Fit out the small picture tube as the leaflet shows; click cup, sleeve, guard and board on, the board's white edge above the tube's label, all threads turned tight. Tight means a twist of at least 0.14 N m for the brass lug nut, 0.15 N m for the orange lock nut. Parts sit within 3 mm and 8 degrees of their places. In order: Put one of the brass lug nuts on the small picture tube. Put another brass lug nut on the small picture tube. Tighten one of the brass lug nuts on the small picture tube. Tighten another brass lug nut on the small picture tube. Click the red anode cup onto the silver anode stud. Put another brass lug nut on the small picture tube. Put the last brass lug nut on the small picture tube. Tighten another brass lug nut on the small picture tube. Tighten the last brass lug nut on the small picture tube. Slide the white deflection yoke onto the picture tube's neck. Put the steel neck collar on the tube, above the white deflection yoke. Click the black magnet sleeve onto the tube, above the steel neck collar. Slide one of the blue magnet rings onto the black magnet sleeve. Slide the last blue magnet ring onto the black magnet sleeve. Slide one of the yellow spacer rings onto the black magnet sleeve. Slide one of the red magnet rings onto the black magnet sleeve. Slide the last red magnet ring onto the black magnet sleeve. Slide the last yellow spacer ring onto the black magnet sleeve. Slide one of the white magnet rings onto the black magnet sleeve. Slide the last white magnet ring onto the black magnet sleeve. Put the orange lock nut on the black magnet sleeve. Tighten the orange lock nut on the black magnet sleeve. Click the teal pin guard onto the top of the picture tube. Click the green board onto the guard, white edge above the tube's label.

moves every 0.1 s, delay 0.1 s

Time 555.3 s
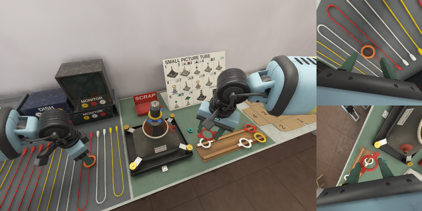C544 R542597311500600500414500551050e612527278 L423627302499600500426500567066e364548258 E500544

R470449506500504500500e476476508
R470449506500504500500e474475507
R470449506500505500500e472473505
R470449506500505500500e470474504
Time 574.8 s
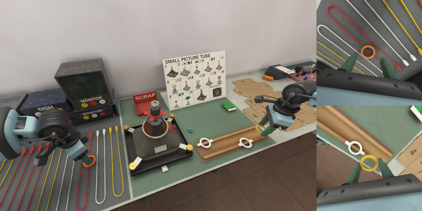C544 R614616328500600501538499593050e633538256 L423626302499600500426500567066e364548258 E500544

R455458497500487500500e493481506
R456457497500487500500
R456458497499487500500
R456459497499487501500
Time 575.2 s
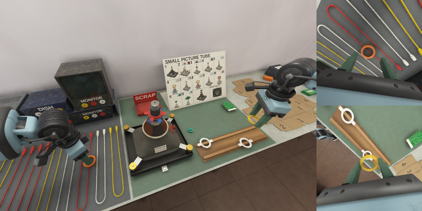C544 R595597327500600500519500598050e630531258 L423627302499600500426500567066e364548258 E500544

R456458498500487500500
R456458498500488500500e482478515
R456458497500488500500e480477515
R456458497500487501500e478477515
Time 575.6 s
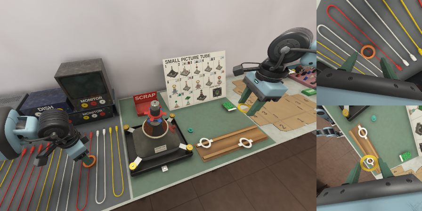C544 R575578326500600500500500600050e624522264 L423627302499600500426500567066e364548258 E500544

R456458497500487501500e476478515
R456458498500487500500e473477515
R456459498499487500500e470478515
R455460497499487500500e467478514
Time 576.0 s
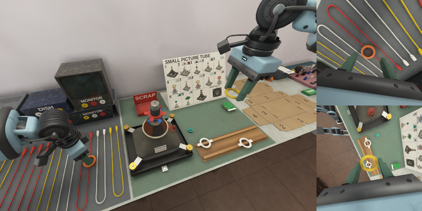C544 R556560325500600500480500598050e614512271 L423627302499600500426499567066e364548258 E500544

R451467497500486500500e464480514
R447475497501485500500e462484515
R444488497500485500500e459490517
R442503497500485501500e458496518
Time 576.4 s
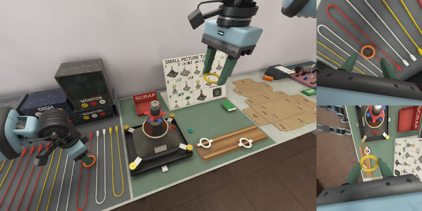C544 R533547324501600500459500591050e598503277 L423627302499600500426499567066e364548258 E500544

R443516497500486501500
R445524497500487500500
R447529497500487501500
R450529497500487501500
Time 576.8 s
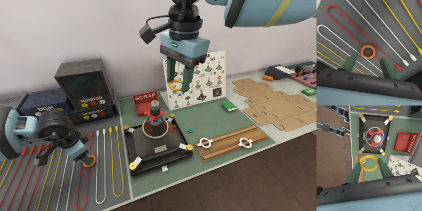C544 R508554322501600500440501580050e579504285 L423627302499600500426500567066e364548258 E500544

R460526498500490500500e467510509
R472521498501493500500
R486512499
R496503500500499501500
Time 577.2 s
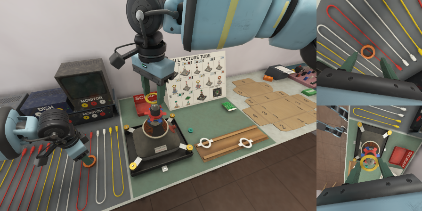C544 R493565321501600500430500571050e565509290 L423627302499600500426500567066e364548258 E500544

hold
R501500500
hold
hold
hold
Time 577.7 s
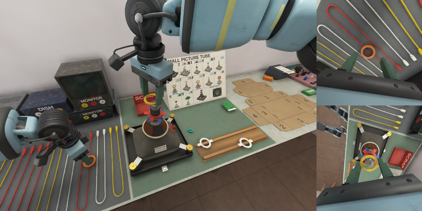C544 R493565321500600500430500571050e564510291 L423627302499600500426500567066e364548258 E500544

hold
R504510504
R508521508
R506525506
R502524502
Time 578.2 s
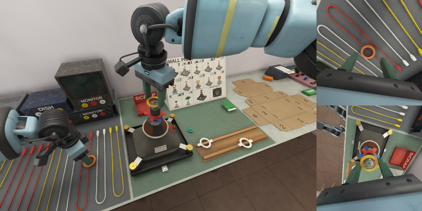C544 R495571323500600500430500571050e565512291 L423627302499600500426500567066e364548258 E500544

R500522500
R500520499
R500516500
R500513500
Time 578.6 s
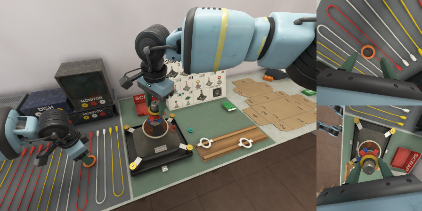C544 R495580323500600500430500571050e566517293 L423627302499600500426500567066e364548258 E500544

R500507500
hold
hold
R500500500500500499513
hold
